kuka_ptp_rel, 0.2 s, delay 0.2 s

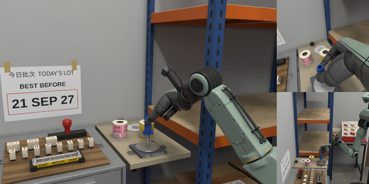R joints -46 11 128 -19 -89 72, 509 382 995, 22 63 -75, 94 -34 -1, 8, tips 19 37 149, 21 74 150, 8 54 76, -14 51 67. Torso joints 600. Base. Camera -319 548 1270, 97 -14 -21, -14 -99 2

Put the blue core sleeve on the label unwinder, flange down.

PTP_REL {A1 0.01, A2 -1.55, A3 -1.22, A4 -0.09, A5 2.62, A6 0.90}
GRIP(0.0)
